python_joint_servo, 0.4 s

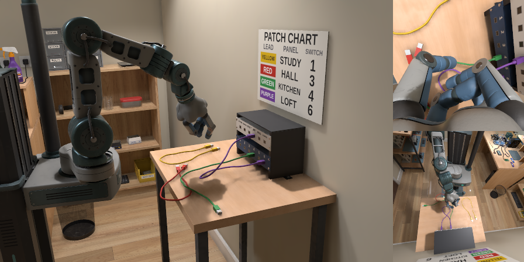R joints 71 -83 -6 127 -14 32 73, 471 -3 991, 37 29 -88, 64 -77 1, 17, tips 0 -18 157, -15 0 130, 0 18 157, 23 0 97. Torso joints 565. Base. Camera 233 -1149 1372, 18 94 -30, 98 -20 -4
arm.servo_j([1.232, -1.454, -0.097, 2.224, -0.243, 0.553, 1.271])
arm.gripper.move(0.017)
arm.move_thumb(0.000, -0.018, 0.157)
arm.move_index(-0.015, 0.000, 0.130)
arm.move_middle(0.000, 0.018, 0.157)
arm.move_ring(0.023, 0.000, 0.097)
torso.move(0.565)
base.move(0.000, 0.000, 0.000)

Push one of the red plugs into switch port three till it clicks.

arm.servo_j([1.247, -1.491, -0.069, 2.370, -0.322, 0.536, 0.995])
arm.move_index(-0.018, 0.000, 0.127)
arm.move_ring(0.024, 0.000, 0.098)
